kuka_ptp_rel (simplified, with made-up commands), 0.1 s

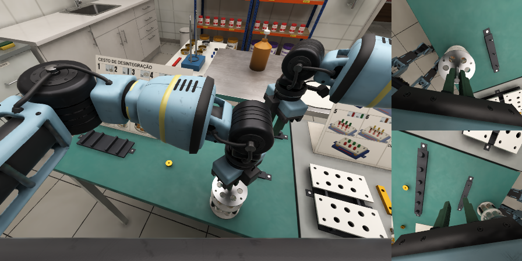R joints 110 44 -96 100 -86 88 -47, 479 -231 190, 0 -1 -100, -98 -20 0, 30. L joints 105 -2 -96 101 -89 83 -43, 320 -92 148, 1 0 -100, 57 -82 1, 11. Torso joints 497. Base. Head 0 47. Camera 120 0 561, 68 0 -73, 0 -100 0

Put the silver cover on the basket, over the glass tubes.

L: PTP_REL {A1 -0.07, A2 0.05, A3 -0.07, A4 -0.01, A5 -0.07, A6 -0.06, A7 -0.05}
L: GRIP(0.0)
